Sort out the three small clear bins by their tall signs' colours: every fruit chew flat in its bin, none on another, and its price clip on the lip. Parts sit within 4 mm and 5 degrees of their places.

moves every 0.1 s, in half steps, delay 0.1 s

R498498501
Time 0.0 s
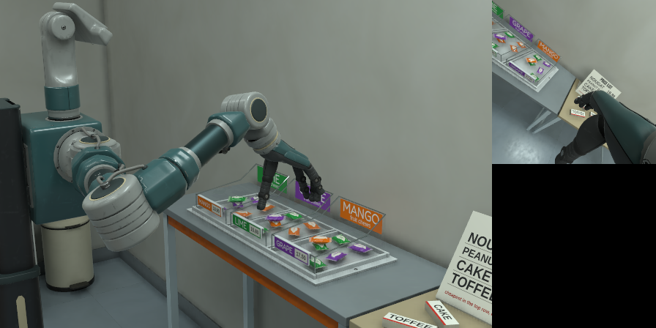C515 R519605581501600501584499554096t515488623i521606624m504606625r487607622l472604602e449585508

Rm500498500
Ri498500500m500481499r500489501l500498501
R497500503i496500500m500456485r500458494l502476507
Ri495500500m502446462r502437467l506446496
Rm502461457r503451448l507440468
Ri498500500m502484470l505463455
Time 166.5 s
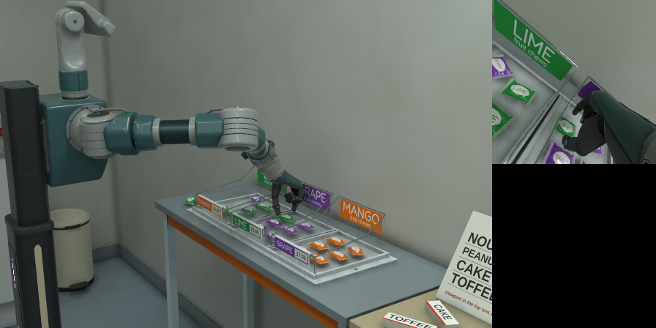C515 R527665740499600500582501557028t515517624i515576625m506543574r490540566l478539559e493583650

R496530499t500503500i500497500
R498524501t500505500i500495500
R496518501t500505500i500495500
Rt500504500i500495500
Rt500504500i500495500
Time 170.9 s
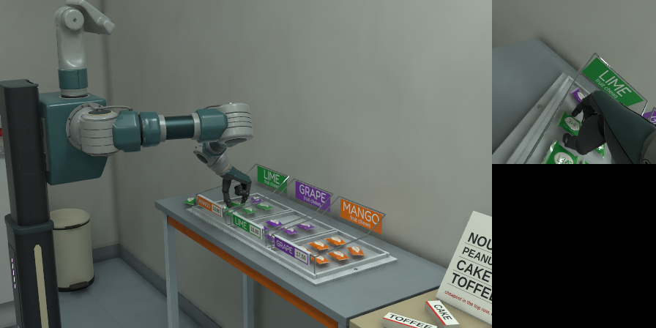C515 R488671774500600501583500556023t515520624i515573625m506544566r490541559l479541554e489587687

Ri500503500
R498498501
R498490501
R499478503500502500500
R503464508499510503500i500499500m500499504r500500502l500499502e498478505
R510460516497520503500t500497500i500502500m500500505l500499504e493478517
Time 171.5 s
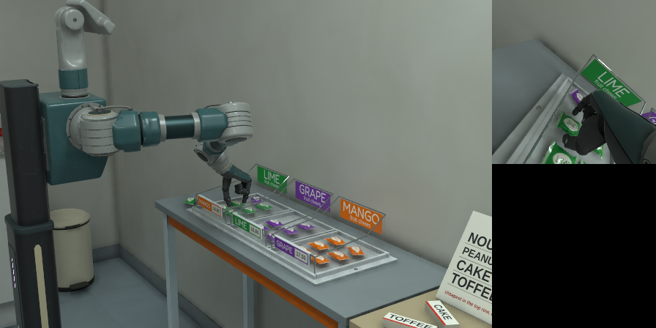C515 R488669774500600501583500556026t515519624i515576625m506544566r490541559l479541554e489586686

R521470529498534505500t500491500i500508500m500500506e486494539
R528488537496544508500t500486500i500513500r500500502l501499503e483506555
R525498534497542510500t500483500i500516500r500500502l500500502
R519498529498534507500t500485500i500514500m500500501r500500502l501500502
R512498515499522503500m500500501r500500502
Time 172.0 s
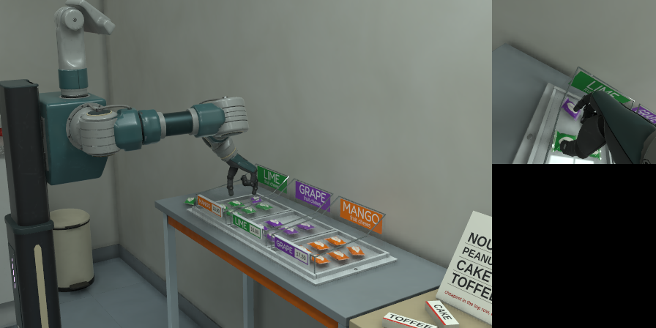C515 R494664781493600499596507528046t515506625i515589626m506544573r490541563l478539559e486585696

R503498508498510501500r500500502
R501498502500504500500
Rr500499501
Rr500499501
hold
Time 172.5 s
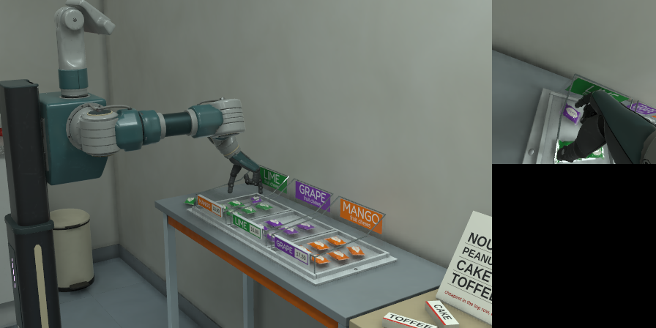C515 R495663783491600499598509518060t515496624i515598626m506544574r490541565l479539560e484586700

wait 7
R500504500
R504510499497500499500
R504514499
R502514499
R498512501
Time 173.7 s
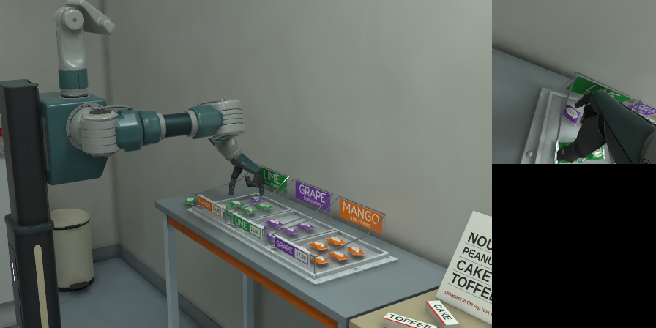C515 R496665783492600498598508518060t515496624i515598626m506544574r490540566l479539560e484588700

R496508499
R487504498
R480502497
R475500496
R478498497t500503500i500498500
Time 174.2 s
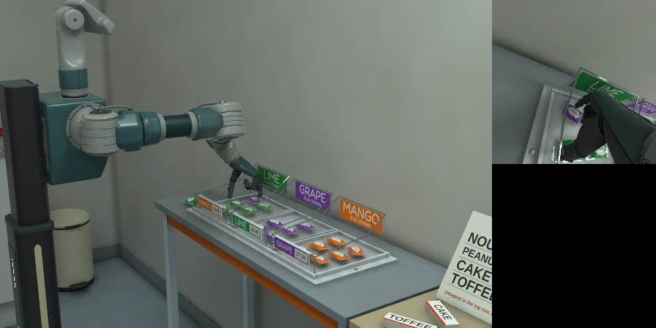C515 R495667783492600498598508518060t515496624i515598626m506544574r490540566l479539560e484589700

R485490499t500508500i500492500e499488504
R496484501499500498500t500512500i500489500
R520484503501500491500t500511500i500489500
R540492505503500484500t500511500i500489500
R533498503502500487500t500501500i500498500
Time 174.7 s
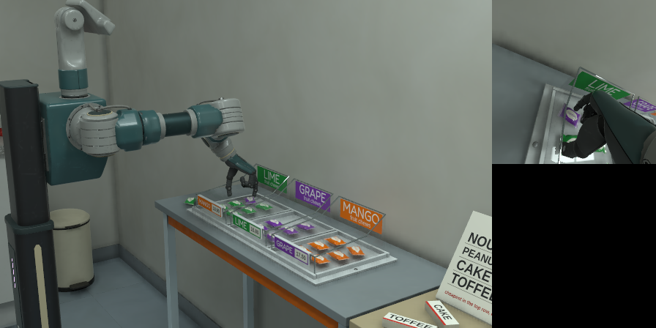C515 R494665783495600498598505518042t515508625i515586626m506544574r490540566l479539560e483586700

Rt500504500i500496500m500500499r500500499l500500499
Rt500499500m500500501r500501500
Rt500503500i500495500r500500501
Rt500504500i500496500m500500501r500500501
Rl500500501
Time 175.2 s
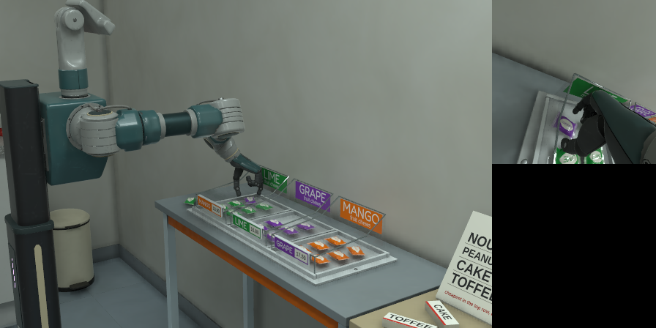C515 R498665783500600499598500518034t515512625i515579626m506544575r490540566l479539559e483587701

Rt500501500i500497500m500500499
Rt500505499i500494499m500500497r500500498l500500499
Rt500502500i500501500m499500500r500500499l501500500
Ri500502500m500500501
Ri500503500r500500501l500500501
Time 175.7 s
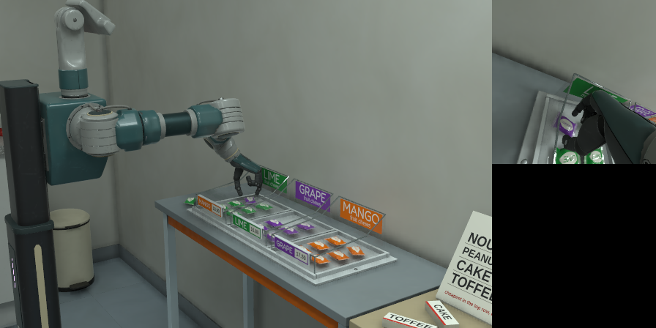C515 R498665783500600499598500518025t515518624i515573625m506544573r490540565l479539559e483587701

hold
hold
R499506503502500499500
R501516502
R501524502
R501526502t500504500i500497500
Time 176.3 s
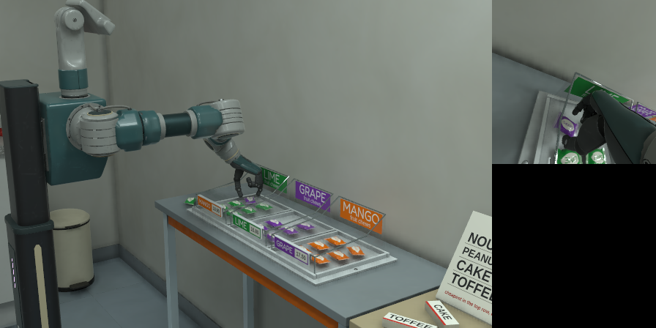C515 R499667783500600500598500518027t515517625i515576625m506544574r490540566l478539560e483588701

R498524501t500506500i500495500
R498518501
R498508501t500505500i500495500
Rt500505500i500495500
Ri500497499m500500499r500500499l501500499
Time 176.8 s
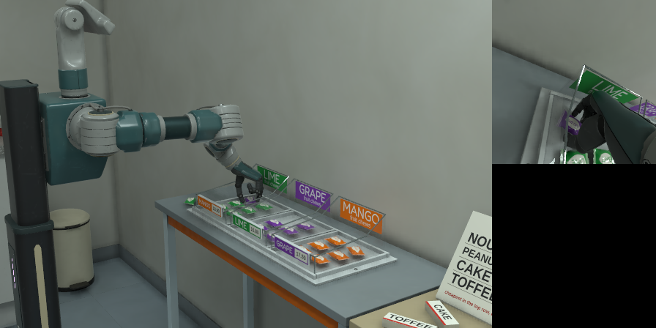C515 R499671784500600500598500518021t515522625i515571625m506544574r490540566l478539560e483591702

Rt501506499i501495499m500500497r500500497l501500497
hold
Rt501508498i500494499m500500497r500500497l500500497
R497502499m500500497r500500497
R497490499m500500497l500500498
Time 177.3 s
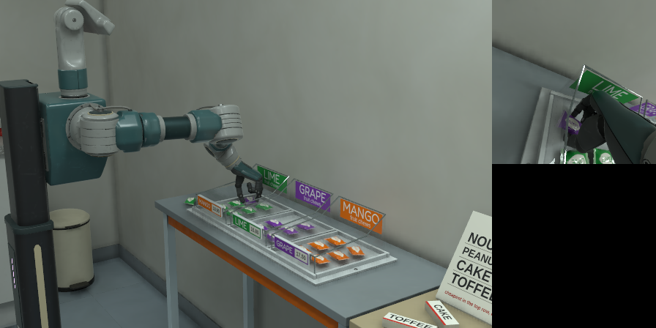C515 R499671784500600500598500518019t514522625i515570625m507544571r490540563l479539557e483591702

R497472499m500500497r500501498l500501498
R497438497
R497412491e509446482
R510398473500494500500i501494499m500500499r500501499l500501499e516430460
R524396455500488500500e522432437
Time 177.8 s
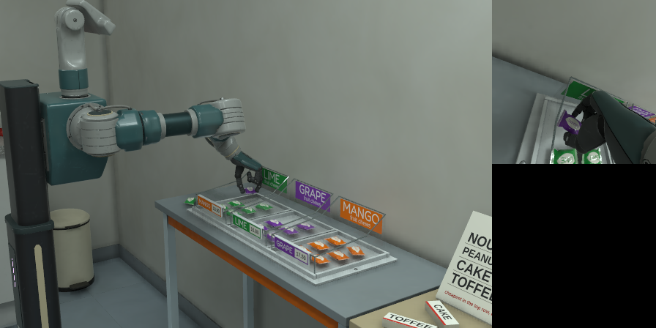C515 R499660783501600500598499518019t515523624i515570625m507544567r490541560l478540554e484584699

R544408427500482500500e530446400
R558428405500478500500e529458379
R566456394500474500500e524478371
R568480393498472501500e516496371
R566498394498472501500e507508377
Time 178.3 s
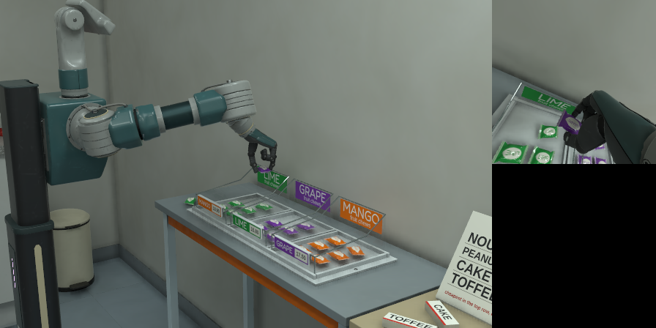C515 R512639763501600500594499534019t515523624i515570625m507544567r490542559l478541553e491571672

R562508400500474500500e500516386
R551532416500480500500e497526412
R537558438500486500500e498534446
R522580465500492500500e501542474
R507590485500496500500e504542501
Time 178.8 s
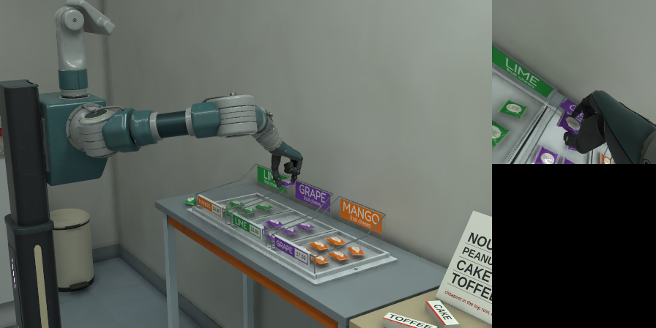C515 R527645739500600500585500553019t515523624i515570625m507544567r490542559l478541553e492575646

R499586496
R496568501
R498538501
R497516499
hold
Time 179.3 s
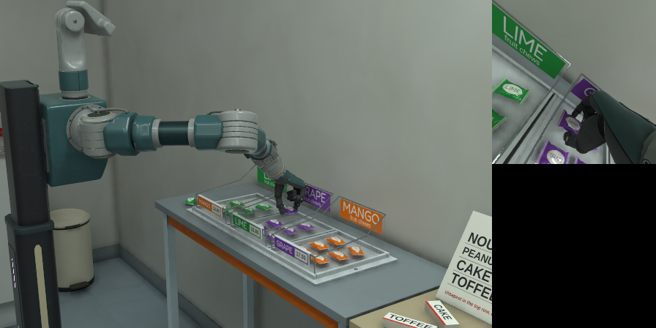C515 R529665737500600500584500555019t515523624i515570625m507544567r490542559l478541553e492585647

R496500501
hold
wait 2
R498506501
R500512500500498500500
R500520500
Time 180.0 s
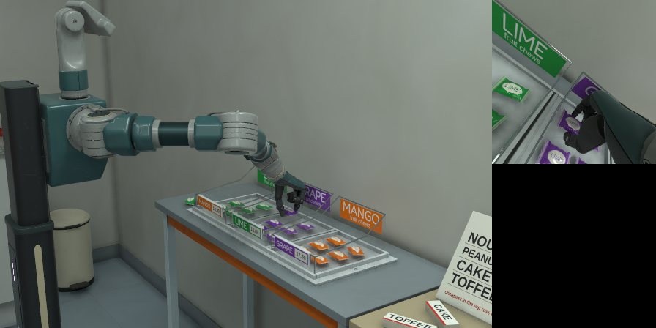C515 R529666737500600500584500554019t515523624i515570625m507544567r490542559l478541553e493585647

R500524500t500505499i501495499
R498520501t500502500i500498500
R498514501499500498500t500499500i500501500
Rt500499500i500501500
Rt500498500i500502500
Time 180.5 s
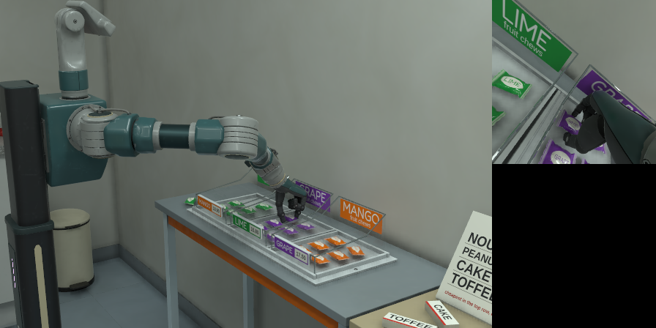C515 R529671737500600500583500555020t514522624i515571625m507544567r490542559l478541553e493588648

Rt500498500i500503500
Rt500497500i500503500
hold
Ri500502500
R498496501
R498484501
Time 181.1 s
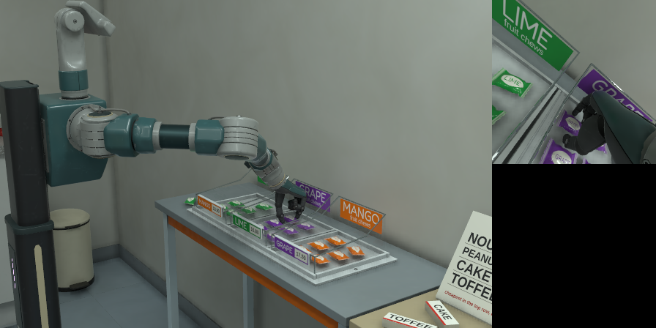C515 R529671737500600500583500555025t514519624i515575625m507544567r490542559l478541553e493588648

R496466501i500499500m500500502r500500502l500500501
R491436503m500500505r500500503l500500502e499464490
R487410505t500498500i500501500m500500506r500500503l500500503e496448489
R481394511500502500500t501499500l501498503
R470400517500508500500t501499500m500500503r500500502l501498503
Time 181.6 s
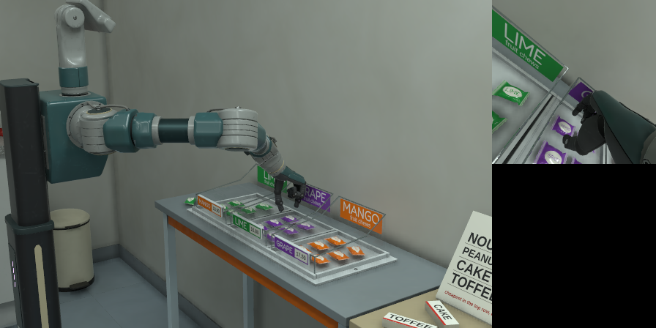C515 R528659738501600500583499555026t514518624i515575625m507544571r490541562l478541556e492581646

R447416536500516500500l501499503
R423446553499522503500r500500502l500500502e502466554
R404472570498526501500e503472582
R393490576498530501500r500499501e501482604
R389498577500532500500e495492616
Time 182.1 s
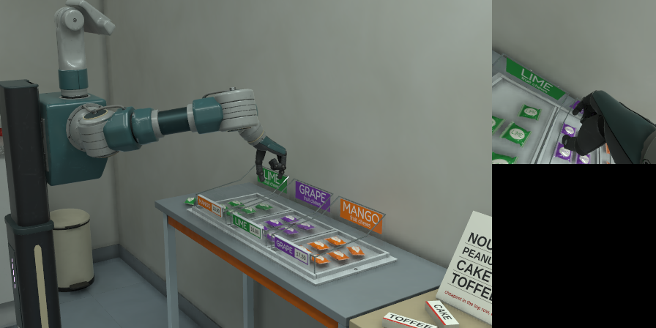C515 R513641748500600500591500542027t515518624i515576625m507544574r490541565l479539559e492572656

R391500577500532500500r500499501e486494622
R389500577500532500500e475498628
R389498577500532500500
R389500577500532500500
R391508577500532500500e445520626
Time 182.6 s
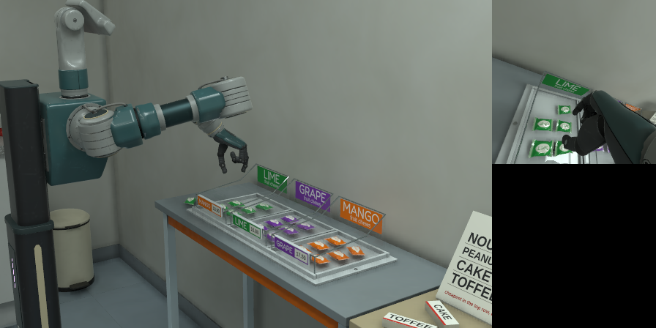C515 R484640768501600500599499513027t515518624i515576625m507544574r490540566l479539560e487570689

R391530577500532500500e435540623
R393552574500530500500e432586613
R406580563500526500500
R424594550500522500500
R452588532500514500500e448626538
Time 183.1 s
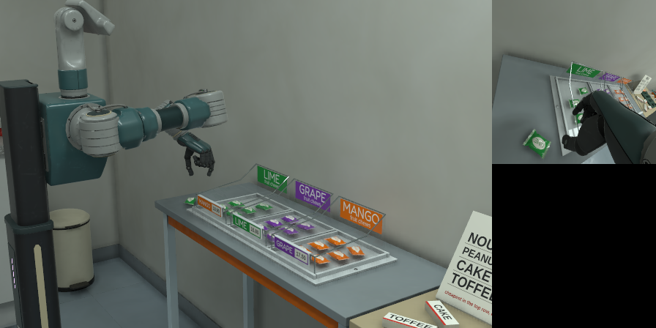C515 R456651787501600500599499485027t515518624i515576625m507544574r490540566l479539560e470586719

R474572516500508500500e467620509
R492548501e484572497
R498520501e494530496
hold
hold
